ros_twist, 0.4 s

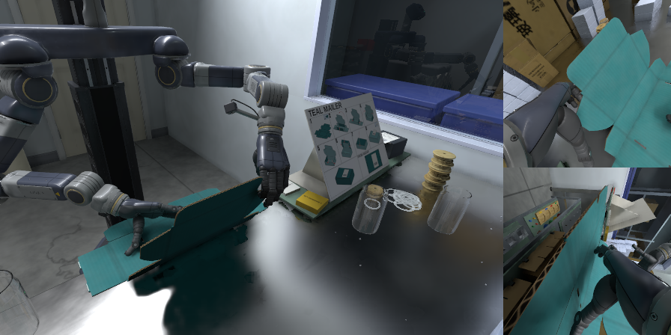R 491 -72 753, 82 0 -58, 3 100 4, 96, tips 14 -37 105, 21 130 107, 4 130 108, -13 131 105, -31 124 84. L 628 123 904, -9 -14 -99, -86 51 0, 96, tips -7 27 111, 16 -79 108, 3 -97 122, -12 -85 117, -24 -70 102. Base. Camera 1018 -271 1275, -63 60 -49, 67 74 5

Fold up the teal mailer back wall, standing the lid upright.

right_twist: {linear: {x: 0.000, y: 0.000, z: 0.000}, angular: {x: 0.00, y: 0.00, z: 0.00}}
right_gripper: {position: 0.096}
right_thumb: {thumb_x: -0.002, thumb_y: -0.003, thumb_z: 0.000}
right_index: {index_x: 0.001, index_y: -0.003, index_z: 0.001}
right_middle: {middle_x: 0.000, middle_y: 0.000, middle_z: 0.000}
right_ring: {ring_x: 0.000, ring_y: 0.000, ring_z: 0.000}
right_little: {little_x: 0.000, little_y: 0.000, little_z: 0.000}
left_twist: {linear: {x: -0.111, y: 0.021, z: 0.038}, angular: {x: 0.01, y: -0.02, z: -0.73}}
left_gripper: {position: 0.096}
left_thumb: {thumb_x: 0.000, thumb_y: 0.000, thumb_z: 0.000}
left_index: {index_x: 0.000, index_y: 0.000, index_z: 0.000}
left_middle: {middle_x: 0.000, middle_y: -0.015, middle_z: 0.004}
left_ring: {ring_x: 0.000, ring_y: -0.016, ring_z: 0.008}
left_little: {little_x: 0.000, little_y: -0.015, little_z: 0.006}
cmd_vel: {linear: {x: 0.000, y: 0.000}, angular: {z: 0.000}}
